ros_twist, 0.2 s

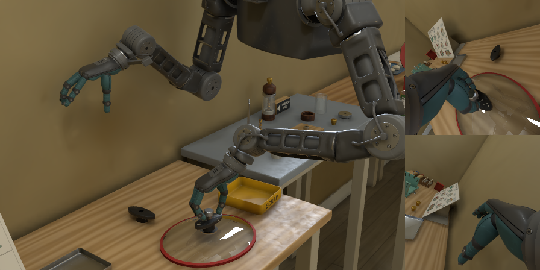R 522 -172 1144, 34 -1 -94, 94 0 34, 96, tips 15 -12 123, 21 106 124, 4 106 125, -13 107 122. L 302 93 888, 1 1 -100, -96 29 -1, 32, tips 14 -23 124, 21 -70 125, 4 -70 125, -13 -71 122. Base. Camera 995 1214 1622, -48 -80 -37, -86 52 0

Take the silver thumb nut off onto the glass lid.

right_twist: {linear: {x: 0.000, y: 0.000, z: 0.000}, angular: {x: 0.00, y: 0.00, z: 0.00}}
right_gripper: {position: 0.096}
right_thumb: {thumb_x: 0.000, thumb_y: 0.000, thumb_z: 0.000}
right_index: {index_x: 0.000, index_y: 0.000, index_z: 0.000}
right_middle: {middle_x: 0.000, middle_y: 0.000, middle_z: 0.000}
right_ring: {ring_x: 0.000, ring_y: 0.000, ring_z: 0.000}
left_twist: {linear: {x: -0.004, y: -0.001, z: 0.001}, angular: {x: 0.00, y: 0.01, z: -2.00}}
left_gripper: {position: 0.032}
left_thumb: {thumb_x: 0.000, thumb_y: 0.000, thumb_z: 0.000}
left_index: {index_x: 0.000, index_y: 0.000, index_z: 0.000}
left_middle: {middle_x: 0.000, middle_y: 0.000, middle_z: 0.000}
left_ring: {ring_x: 0.000, ring_y: 0.000, ring_z: 0.000}
cmd_vel: {linear: {x: 0.000, y: 0.000}, angular: {z: 0.00}}
